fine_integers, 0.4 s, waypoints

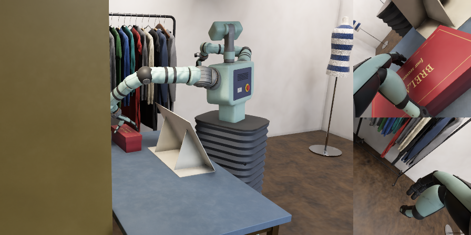R 451 -350 352, 0 0 -100, 79 -61 0, 23, tips 12 22 104, 18 57 105, 3 58 105. L 411 448 78, -1 2 -100, 42 91 1, 81, tips 12 25 95, 18 -107 92, 4 -104 97. Base. Camera -941 1821 707, 57 -78 -27, -80 -60 3
45076,-34956,35247,28211,13787,26,2321,1218,2164,10417,1761,5721,10530,322,5769,10508,41072,44799,7828,-6689,-30546,-224,8060,1223,2485,9494,1815,-10713,9210,377,-10389,9690,0,0,0

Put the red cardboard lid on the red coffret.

45085,-34925,35246,28227,13800,-152,2288,1229,2150,10419,1759,5724,10529,327,5709,10532,41045,44751,10617,-6691,-30543,-224,8060,1216,2533,9479,1815,-10310,9516,380,-10423,9663,40,-38,1
